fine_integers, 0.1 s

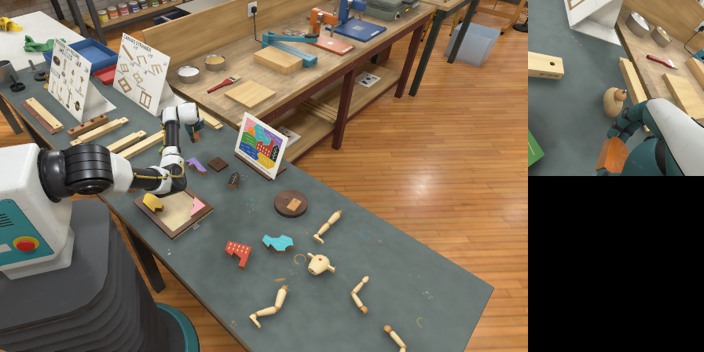R 578 -446 955, 2 0 -100, 99 -17 2, 37, tips 15 20 124, 24 71 125, 6 72 125, -10 40 59, -21 40 54. Base. Camera -642 -420 1887, 68 -19 -71, -27 -96 0
57751,-44551,95452,23933,20124,161,3700,1532,1979,12429,2392,7121,12512,630,7235,12545,-957,3971,5943,-2118,3973,5405,0,0,0

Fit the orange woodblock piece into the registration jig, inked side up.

58289,-40523,97958,22008,22245,184,2238,1634,3876,12033,2292,6324,12317,610,6292,12332,-964,3984,5811,-2118,4073,5205,13,2,-1
